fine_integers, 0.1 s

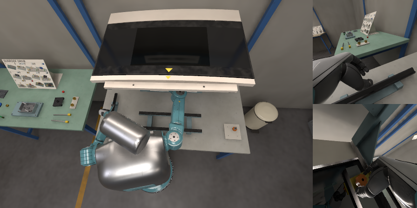R 663 -120 646, 0 1 100, 67 74 0, 29, tips 14 16 124, 15 76 126, 6 43 74. L 483 245 130, 52 -12 -85, -24 -97 -1, 23, tips 15 -28 124, 22 -66 125, 4 -65 126. Base. Camera -134 -179 1336, 44 0 -90, -17 -98 -8
66259,-12024,64633,-60,-33,-7311,2858,1441,1637,12436,1502,7647,12561,621,4344,7380,48330,24471,13031,29426,-3637,8476,2308,1522,-2763,12426,2153,-6602,12498,382,-6539,12551,0,0,0

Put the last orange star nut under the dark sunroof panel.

66260,-12025,64269,-60,-31,-7311,2863,1462,1647,12439,1568,7587,12560,623,4350,7394,48331,24470,13030,29426,-3637,8477,2304,1556,-2818,12422,2156,-6606,12496,414,-6540,12553,-10,11,-1
